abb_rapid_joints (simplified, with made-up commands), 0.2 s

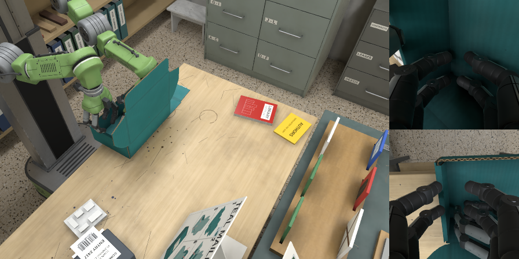R joints -13 -17 85 43 57 -144 -19, 487 -100 99, 0 0 -100, 1 100 0, 28, tips 19 -22 147, 18 22 147, -18 21 147, -18 -22 147. L joints -13 6 49 39 70 -98 -50, 564 -81 32, 5 -67 -74, 5 75 -66, 15, tips 19 20 149, 18 -11 147, -18 -11 147, -18 12 147. Torso joints 739. Base. Camera 1109 -557 934, -32 55 -77, 85 52 1
T_ROB_R: MoveAbsJ [-13.4,-17.1,85.2,42.9,57.4,-144.4,-18.6], v10, fine, tool0;
T_ROB_R: g_MoveTo 28.2;
T_ROB_R: Set_thumb [18.8,-22.5,146.8];
T_ROB_R: Set_index [18.4,21.7,146.7];
T_ROB_R: Set_middle [-18.4,21.4,146.7];
T_ROB_R: Set_ring [-18.4,-21.7,146.6];
T_ROB_L: MoveAbsJ [-13.4,6.0,49.2,39.4,69.9,-98.2,-49.7], v10, fine, tool0;
T_ROB_L: g_MoveTo 14.8;
T_ROB_L: Set_thumb [19.0,19.9,149.0];
T_ROB_L: Set_index [18.4,-10.9,146.8];
T_ROB_L: Set_middle [-18.4,-11.1,146.8];
T_ROB_L: Set_ring [-18.4,12.0,146.9];
Set_torso [739.3];
Set_base [0.0,0.0,0.0];

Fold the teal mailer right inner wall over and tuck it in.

T_ROB_R: MoveAbsJ [-13.4,-16.9,85.0,42.9,57.4,-144.3,-18.7], v10, fine, tool0;
T_ROB_R: g_MoveTo 29.4;
T_ROB_R: Set_thumb [18.8,-22.6,146.9];
T_ROB_R: Set_index [18.4,23.1,147.1];
T_ROB_R: Set_middle [-18.4,22.6,146.9];
T_ROB_R: Set_ring [-18.4,-23.0,147.0];
T_ROB_L: MoveAbsJ [-13.4,6.1,49.1,39.3,69.9,-98.1,-49.9], v10, fine, tool0;
T_ROB_L: g_MoveTo 12.6;
T_ROB_L: Set_thumb [19.0,16.9,149.0];
T_ROB_L: Set_index [18.4,-11.0,146.8];
T_ROB_L: Set_middle [-18.4,-12.1,146.5];
T_ROB_L: Set_ring [-18.4,10.6,146.4];
Set_base [-0.1,-0.1,0.0];
